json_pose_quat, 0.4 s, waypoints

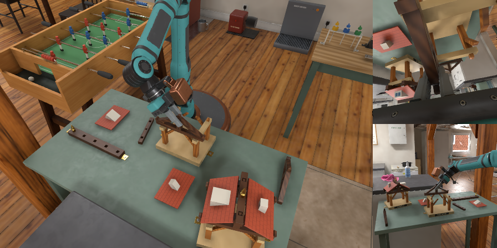R 448 424 182, -22 67 -71, -95 -30 1, 16. Camera 879 903 825, -49 -50 -71, -72 70 0
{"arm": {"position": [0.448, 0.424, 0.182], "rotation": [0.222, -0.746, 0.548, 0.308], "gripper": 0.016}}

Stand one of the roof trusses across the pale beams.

{"arm": {"position": [0.448, 0.424, 0.180], "rotation": [0.221, -0.746, 0.548, 0.308], "gripper": 0.032}}
